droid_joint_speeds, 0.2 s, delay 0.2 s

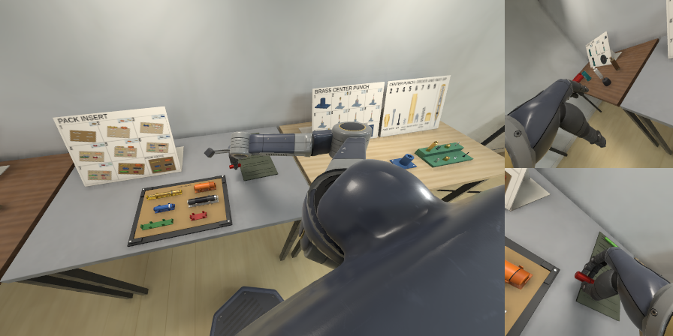R joints 63 79 -101 100 41 -68 77, 528 -318 86, 1 0 -100, 89 -46 1, 11, tips 15 33 124, 25 58 125, 6 60 125, -10 42 56, -22 41 51. L joints 20 35 13 118 -1 -94 -8, 484 425 254, 33 18 -93, -82 -43 -37, 96, tips 15 12 123, 21 -106 124, 4 -106 125, -13 -107 122, -28 -104 102. Torso joints 627. Base. Head -40 48. Camera 94 -51 627, 51 -43 -74, -64 -77 0

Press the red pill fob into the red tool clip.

[-0.56, -0.11, 0.01, 0.26, -0.15, -0.61, 0.60, 1.00, 0.000, 0.000, 0.000, 0.000, 0.000, 0.000, 0.000, 0.000, 0.000, 0.000, 0.000, 0.000, 0.000, 0.000, 0.000, 0.00, 0.01, 0.00, 0.00, 0.00, -0.01, 0.00, 0.00, 0.000, 0.000, 0.000, 0.000, 0.000, 0.000, 0.000, 0.000, 0.000, 0.000, 0.000, 0.000, 0.000, 0.000, 0.000, -0.002, 0.000, 0.000, 0.00, 0.00, 0.00]
